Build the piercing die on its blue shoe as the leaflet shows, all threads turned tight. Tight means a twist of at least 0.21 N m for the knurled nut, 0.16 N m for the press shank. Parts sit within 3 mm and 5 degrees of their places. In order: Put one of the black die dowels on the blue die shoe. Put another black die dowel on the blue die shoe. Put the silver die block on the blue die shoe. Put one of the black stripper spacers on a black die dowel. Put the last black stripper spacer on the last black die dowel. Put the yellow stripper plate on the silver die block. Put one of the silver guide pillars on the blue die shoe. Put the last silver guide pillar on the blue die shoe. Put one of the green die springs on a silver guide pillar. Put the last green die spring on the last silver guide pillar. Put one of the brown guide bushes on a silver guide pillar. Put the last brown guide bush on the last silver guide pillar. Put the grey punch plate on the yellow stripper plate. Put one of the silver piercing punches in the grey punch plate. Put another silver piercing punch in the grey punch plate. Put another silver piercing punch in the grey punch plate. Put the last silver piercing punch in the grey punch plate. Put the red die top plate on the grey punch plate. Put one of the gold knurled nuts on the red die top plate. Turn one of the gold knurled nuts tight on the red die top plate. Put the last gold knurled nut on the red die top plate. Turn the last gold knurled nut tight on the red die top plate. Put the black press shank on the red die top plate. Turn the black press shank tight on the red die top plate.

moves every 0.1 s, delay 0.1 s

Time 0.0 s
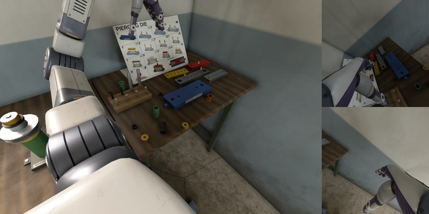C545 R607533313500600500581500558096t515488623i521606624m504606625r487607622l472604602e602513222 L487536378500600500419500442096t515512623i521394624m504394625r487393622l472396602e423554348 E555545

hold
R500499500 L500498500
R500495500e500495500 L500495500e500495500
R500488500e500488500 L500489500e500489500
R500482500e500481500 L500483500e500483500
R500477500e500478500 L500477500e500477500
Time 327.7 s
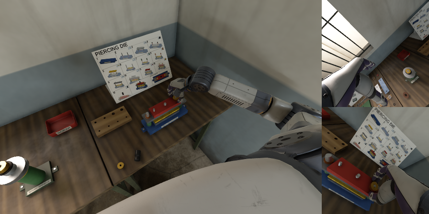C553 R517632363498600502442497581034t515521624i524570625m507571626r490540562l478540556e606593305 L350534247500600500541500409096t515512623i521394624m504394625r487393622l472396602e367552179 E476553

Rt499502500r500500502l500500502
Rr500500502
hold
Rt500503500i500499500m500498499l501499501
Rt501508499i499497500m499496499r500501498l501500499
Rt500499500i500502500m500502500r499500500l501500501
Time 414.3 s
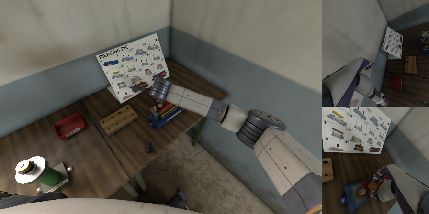C551 R498633365498600502513498599019t515529624i524564626m506563625r490542556l478542551e570589301 L384534325500600500485500401096t515512623i521394624m504394625r487393622l472396602e361553259 E509551

R500497500501482500500t500498500i500502500m500502500
R500497499501474500500t500496500i500504500m500504500
R500498499500463500500t500495500i500507500m500506500r500499502l500499501
R500500499500455499500t500497500i500505500m500506500r500499504l500499503e527486498
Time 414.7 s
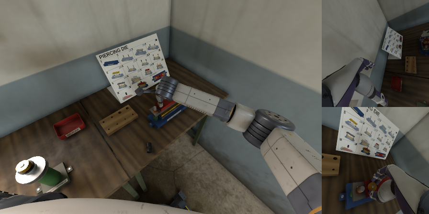C551 R498632365499600503486497599026t515525625i524567626m506566625r490542556l478542551e575588301 L384534325500600500485500401096t515512623i521394624m504394625r487393622l472396602e361553259 E509551

R501500500500452499500i500502499m500503500
R501500501501452499500r500499506l501499505
R501501501501453500500l500500503e508483504
R500501500500455500500r500499504l500500503
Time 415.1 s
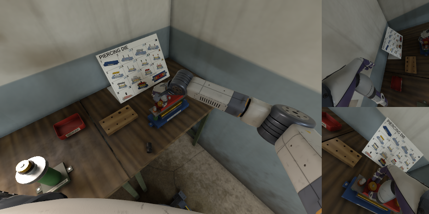C551 R498632365500600502431498572032t515523625i524570625m506570625r490540562l478540556e583583301 L383535325500600500485500401096t515512623i521394624m504394625r487393622l472396602e361553259 E509551

R500501501500459500500e492489507
R499502500500463500500m501500500r500500502l500500502
R500501501500474500500
R500501500500487500500l501499502
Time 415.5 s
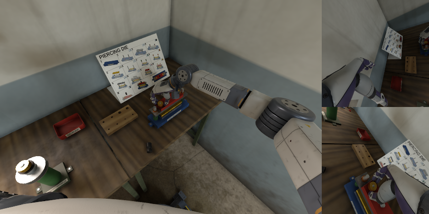C551 R498632365499600502404498528032t515523625i524570625m506570625r490540565l478540558e581579303 L384534325500600500485500401096t515512623i521394624m504394625r487393622l472396602e361553259 E509551

hold
hold
hold
Rt500506500i500496500m500495500
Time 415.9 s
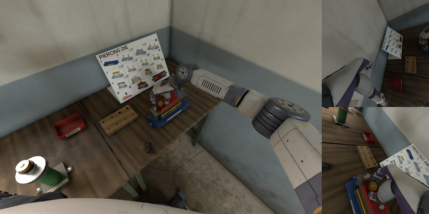C551 R498632365499600502402498521032t515523625i524570625m507570625r490540566l479539560e579579304 L384534325500600500485500401096t515512623i521394624m504394625r487393622l472396602e361553259 E509551

R500500500500501500500
R500500500500502500500t500506500i500496500m500495500
Rt500501500i500496500m500495500
R500500499500502500500i500496500m500498500
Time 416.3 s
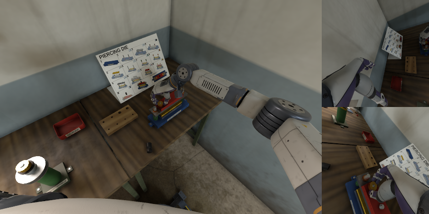C551 R498632365499600502403498523023t515527625i524566625m507565625r490540566l479539560e579579303 L384534325500600500485500401096t515512623i521394624m504394625r487393622l472396602e361553259 E509551

R500501500500503500500i500496500m500500499
R500501500500508500500t501509498i499498500m499496499
R500500500500513501500t503523493i498492497m499490496r500500498l500500498
R500500499500516501500t503528490i498489496m499487495r500500497
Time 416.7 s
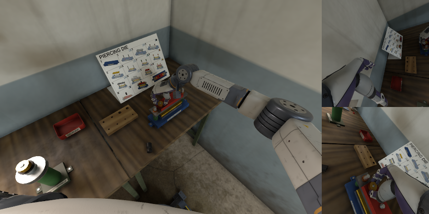C551 R498632365499600502404498530021t514528625i524564626m506564625r490540566l479539560e580579303 L384535325500600500485500401096t515512623i521394624m504394625r487393622l472396602e361553259 E509551

R500500500500517501500t504526491r500500497l501500497e509494499
R500499500500517500500i498488496r500500497
R500499500500517500500t504527490i498487495m500487494r500500497l501501497
R500499500500517500500r500500497
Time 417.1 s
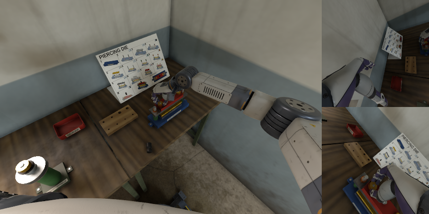C551 R498632365499600502413498550019t514530624i523564625m506563625r490540562l479539556e584578302 L384534325500600500485500401096t515512623i521394624m504394625r487393622l472396602e361553259 E509551

R500499500500517501500r500500497l500500498
R500499500500517501500i498487496r500500497l500500498
R500499500499517501500
R500499500499517500500t505528489m499486494r499501498l500501498
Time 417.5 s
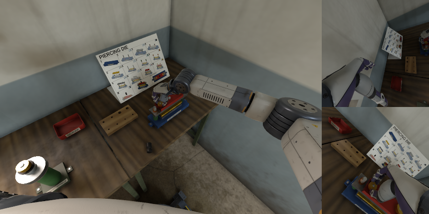C551 R498632365498600503427497568018t514530624i524564625m507563625r491540558l479540553e585577302 L383534325500600500485500401096t515512623i521394624m504394625r487393622l472396602e361553259 E509551

R500499500500517500500t505529489i498486495
R500499500500517500500t505529488m499485494
R500499500500517501500t505530488i498485495r500502499l500501499
R500500500500517501500
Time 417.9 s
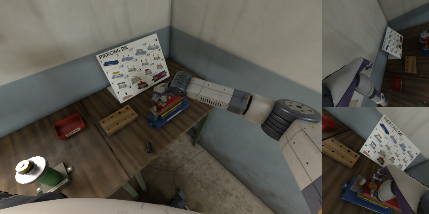C551 R498632365499600502444497583018t514530624i524563625m507563625r490541557l479541552e584579302 L384535325500600500485500401096t515512623i521394624m504394625r487393622l472396602e361553259 E509551

R499500500500517500500t506534486i497483494m498483492e493501502
R499500500500517500500t507534485m498482492r500501499
R500499500499517500500t508534485i496484494
R500499500499518500500t509534485
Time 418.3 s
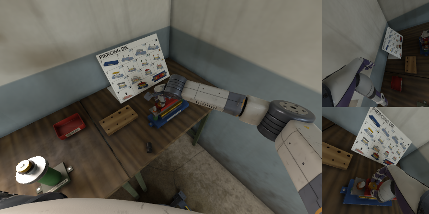C551 R498633365498600503464497593017t511530624i525562625m505563625r490543556l478542551e582580302 L384535325500600500485500401096t515512623i521394624m504394625r487393622l472396602e361553259 E509551

R500499501500516500500
R501499500500511500500
R501499500t511534485
hold
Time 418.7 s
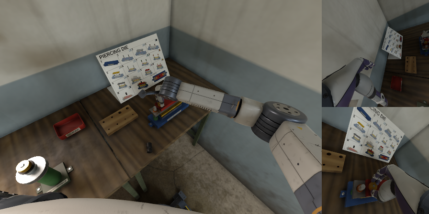C551 R498633365498600502481497598018t510530624i524563625m505563625r490543556l478542551e579582303 L384535325500600500485500401096t515512623i521394624m504394625r487393622l472396602e361553259 E509551

hold
R501499500500497500500t509527490i498488496m500486494
R501499500500492500500t503509498i499496499m500495498
R501498500500483500500t500499500i500501500m500501500
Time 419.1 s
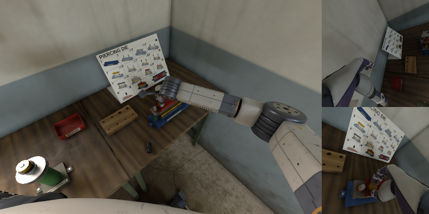C551 R498633365498600502478498598018t511530624i524563625m506563625r490543556l478542551e579582303 L384535325500600500485500401096t515512623i521394624m504394625r487393622l472396602e361553259 E509551

R501497500501474499500t499497500i500503500m500503500
R501498500501463499500t499496500i500504500m500505500
R500500499500456499500t502493500i500507500m500507500r500500503l501498502e513480502
R500501500500454500500t503496500m500504500r500499503l501497503
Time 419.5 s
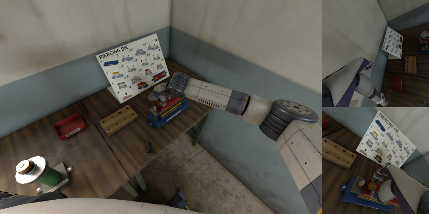C551 R498632365499600502443498582026t511526624i524567625m506568626r490543556l478542551e583579302 L384535325500600500485500401096t515512623i521394624m504394625r487393622l472396602e361553259 E509551

R500500501501457500500t503498500i500502500r500498507l500499504
R500501501501460500500i500499500r500499503l500499503
R499501500500464500500t501501500m501499500r500500502
R499502500500471500500r500500502l500500502
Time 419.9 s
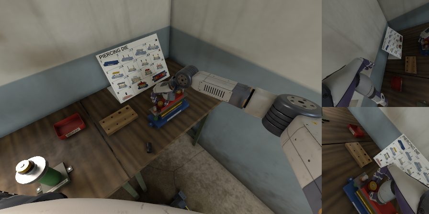C551 R498632365499600502408498540033t514523624i524571625m506571626r490541562l478539556e584575303 L384535325500600500485500401096t515512623i521394624m504394625r487393622l472396602e361553259 E509551

R500501500500484500500l500500502
Rt501500500r500500502
Rr500500502l501500502
hold
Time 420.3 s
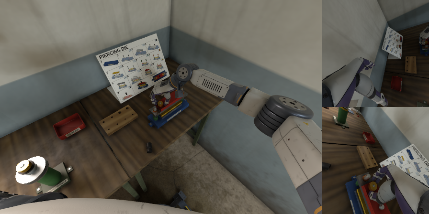C551 R498632365499600502402498521031t515524624i524570625m507570626r490541564l478539558e580577304 L384535325500600500485500401096t515512623i521394624m504394625r487393622l472396602e361553259 E509551

R500500500t500505500i500495500m500495500r500499502l500500502
Rm500494500l500500501
R499500500500501500500i500494500m500494500
R499500500500502500500t500504500i500494500m500499500
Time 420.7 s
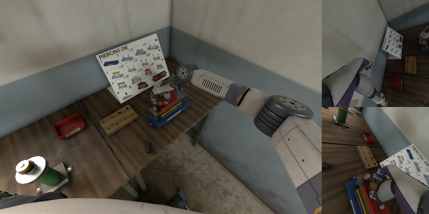C551 R498632365499600502402498521023t515528624i524566626m507566626r490540566l479539560e580577304 L384535325500600500485500401096t515512623i521394624m504394625r487393622l472396602e361553259 E509551

Rt500501500i499499500m500498499
R501501500500502500500t501513496i499495498m499493497r500500499l500500499
R501501500500502500500t503524492i498490496m499488495r500500497l501500497
R500500500500507500500t503525491i498488496m499488495
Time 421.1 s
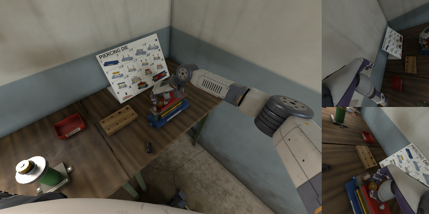C551 R498633365499600502403498524020t515529624i524564625m506564625r490540565l479539559e580577304 L384535325500600500485500401096t515512623i521394624m504394625r487393622l472396602e361553259 E509551

R500500500500512501500i498487496m500488495r500500497l501501497e509494499
R500500500500516501500r500500497l501500497
R500500500500517501500r500500497l500500498
R500500500500518500500t506527489i497486495m499486494r500500497l500500498
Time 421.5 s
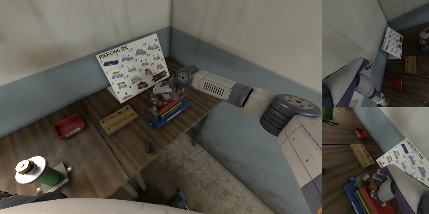C551 R498633365498600502408497539018t512530624i524563625m506563625r491540561l479539555e583576304 L384535325500600500485500401096t515512623i521394624m504394625r487393622l472396602e361553259 E509551

R500500500500517500500t508531488i497485495m499484493r500500497l500500498
R500500501500517500500t510533486i497484494m499482492l500501498
R500500501500517500500r499501498l500501498
R501500501500514500500t513533486
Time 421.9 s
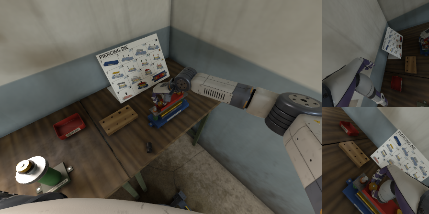C551 R498633365498600502419497558017t508530623i525561625m507564625r491540558l479540553e585574303 L384535325500600500485500401096t515512623i521394624m504394625r487393622l472396602e361553259 E509551

R501499501500510500500t515533486l500501499
R501499501499507500500r500501499
R501500501499507500500
R501500501500507500500t516533485r500502499l500501499
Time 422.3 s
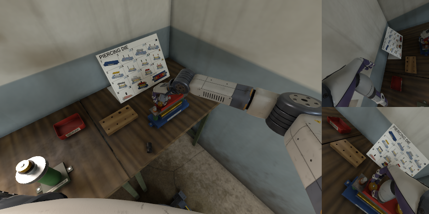C551 R498633365499600502427498568017t508531623i525561625m507564625r490541557l478541551e585574303 L384535325500600500485500401096t515512623i521394624m504394625r487393622l472396602e361553259 E509551

R501500500500507500500
R501500500500506500500t517534485
R500500500500506500500
R500500501500506500500t518533485i496485494m498481491
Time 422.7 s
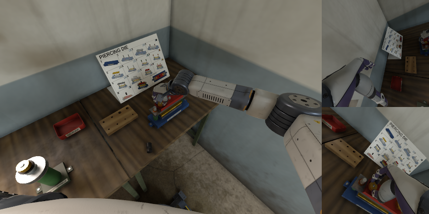C551 R498633365499600502432497573017t508531623i525561625m507564626r490542556l478542551e585574303 L384535325500600500485500401096t515512623i521394624m504394625r487393622l472396602e361553259 E509551

R500500500500498500500
Rt519534484
L500500501
hold
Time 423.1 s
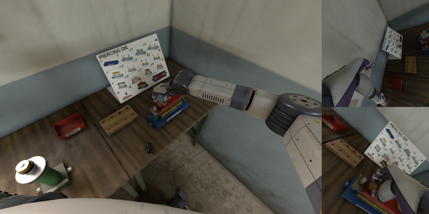C551 R498633365498600502431497572017t510531623i525562625m506564625r490543556l478542551e585574303 L384534325500600500485500401096t515512623i521394624m504394625r487393622l472396602e361553259 E509551

Rt519534484i496483493
R499500500t510518494i497491497m500490496
Rt499500500i500499500m500501501
Rt498498500i500501500m500504501
